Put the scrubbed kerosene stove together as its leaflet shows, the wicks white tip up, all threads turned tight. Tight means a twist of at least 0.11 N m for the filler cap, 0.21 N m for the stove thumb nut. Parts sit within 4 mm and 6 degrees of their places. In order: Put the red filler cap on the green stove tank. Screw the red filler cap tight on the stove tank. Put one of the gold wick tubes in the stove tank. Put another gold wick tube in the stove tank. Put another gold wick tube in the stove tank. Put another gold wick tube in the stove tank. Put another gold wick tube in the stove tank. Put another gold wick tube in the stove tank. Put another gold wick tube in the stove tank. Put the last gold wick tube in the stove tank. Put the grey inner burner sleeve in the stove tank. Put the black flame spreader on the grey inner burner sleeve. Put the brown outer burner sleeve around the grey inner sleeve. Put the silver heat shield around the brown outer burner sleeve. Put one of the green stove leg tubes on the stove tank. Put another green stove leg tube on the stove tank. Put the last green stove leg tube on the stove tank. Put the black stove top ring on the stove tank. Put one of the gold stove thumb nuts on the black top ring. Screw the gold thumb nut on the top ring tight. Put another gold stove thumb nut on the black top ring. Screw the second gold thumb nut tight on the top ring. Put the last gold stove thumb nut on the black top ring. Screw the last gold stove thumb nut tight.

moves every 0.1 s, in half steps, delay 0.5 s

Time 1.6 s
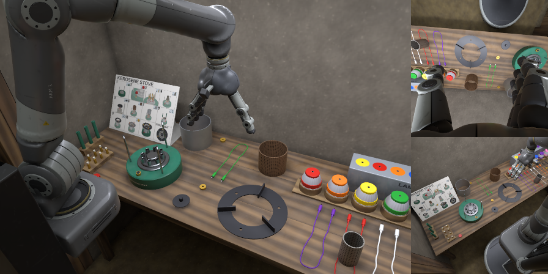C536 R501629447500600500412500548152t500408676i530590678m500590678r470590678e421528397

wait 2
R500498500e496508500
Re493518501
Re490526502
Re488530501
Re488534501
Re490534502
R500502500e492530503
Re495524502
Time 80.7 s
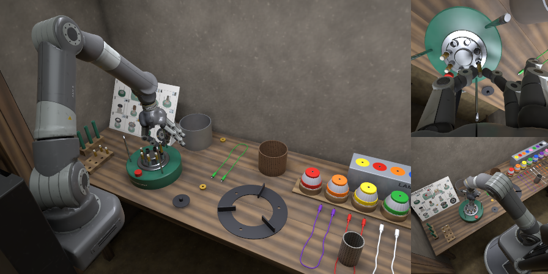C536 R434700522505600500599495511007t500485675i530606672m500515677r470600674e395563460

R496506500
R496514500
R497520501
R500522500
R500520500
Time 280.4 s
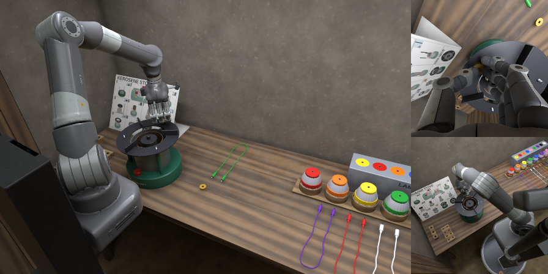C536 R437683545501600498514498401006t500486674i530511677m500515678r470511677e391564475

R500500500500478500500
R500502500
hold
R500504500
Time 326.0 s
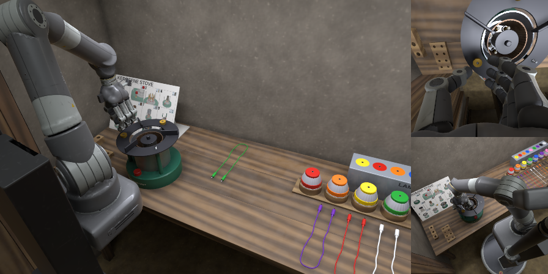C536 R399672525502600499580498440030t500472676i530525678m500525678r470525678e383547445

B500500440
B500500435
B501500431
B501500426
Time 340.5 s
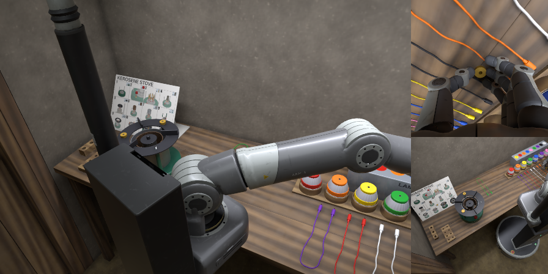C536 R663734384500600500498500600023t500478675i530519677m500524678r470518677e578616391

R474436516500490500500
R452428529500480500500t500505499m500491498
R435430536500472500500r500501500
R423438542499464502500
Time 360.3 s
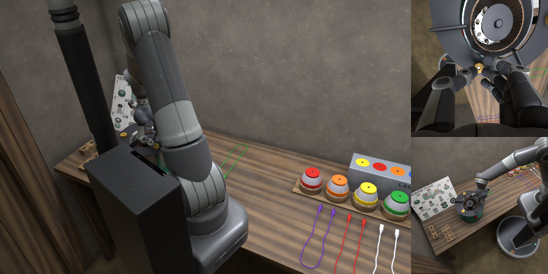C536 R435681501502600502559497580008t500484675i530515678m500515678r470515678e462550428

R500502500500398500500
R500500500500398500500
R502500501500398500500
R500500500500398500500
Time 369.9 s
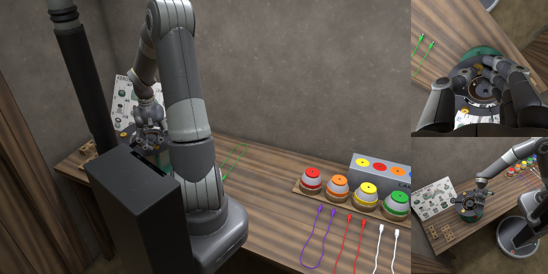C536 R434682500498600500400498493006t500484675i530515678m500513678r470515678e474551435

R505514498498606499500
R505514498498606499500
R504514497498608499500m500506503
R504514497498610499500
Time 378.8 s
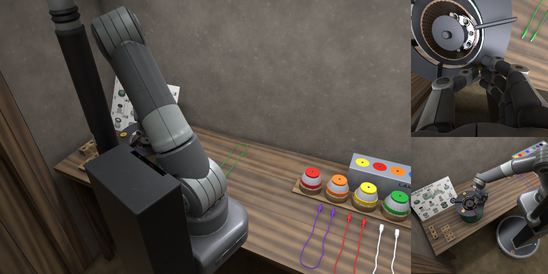C536 R435684501502600500596498471004t500486673i530513676m500513675r470513677e447553425

R500496500t500495500i500505500m500504500r500505500
R500476500t500487500i500513500m500512500r500513500
R500452500t500479500i500520500m500520500r500520500
R501432498t500474500i500525500m500525500r500525500
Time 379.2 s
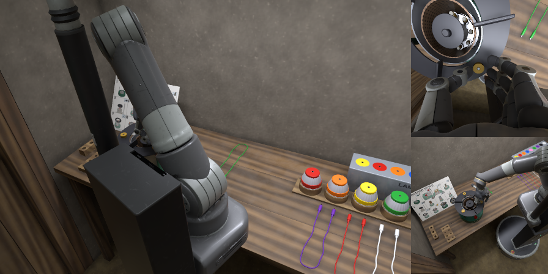C536 R435682500502600499595498470029t500474675i530525678m500526678r470525678e447553424

R501420498t500475500i500524500m500524500r500524500e540476473
R500422500
R502430501
R498444499
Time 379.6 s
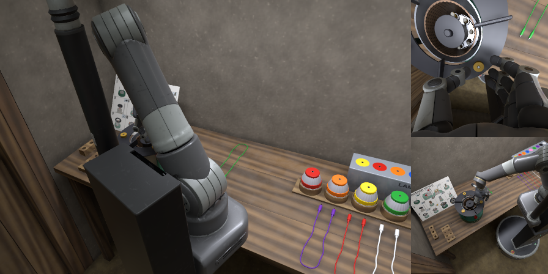C536 R435680501502600499595498470038t500468676i530530678m500530678r470530678e448552423

R498456499
R502472501
R502484501
hold
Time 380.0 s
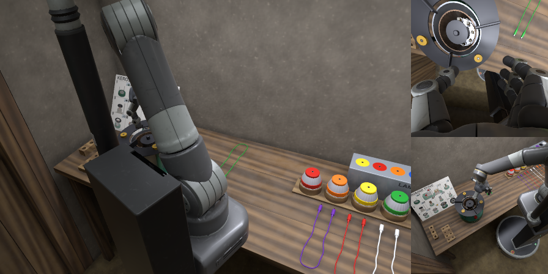C536 R435661500502600500595498470096t500440676i530559678m500559678r470559678e455547417

hold
R500502500
hold
hold
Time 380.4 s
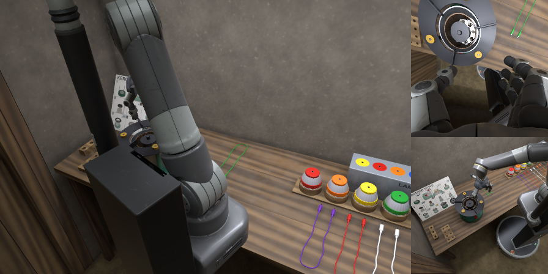C536 R435652500502600500595498470099t500438676i530560678m500560678r470560678e459545413

hold
hold
hold
hold
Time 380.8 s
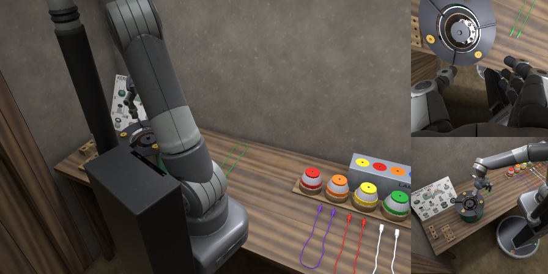C536 R435652500502600499595498470099t500438676i530560678m500560678r470560678e459545413

hold
hold
hold
hold
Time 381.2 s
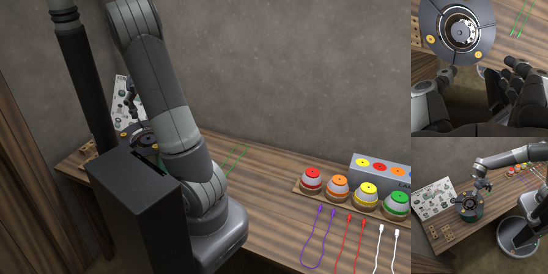C536 R435652500502600499595498470099t500438676i530560678m500560678r470560678e459545413

done
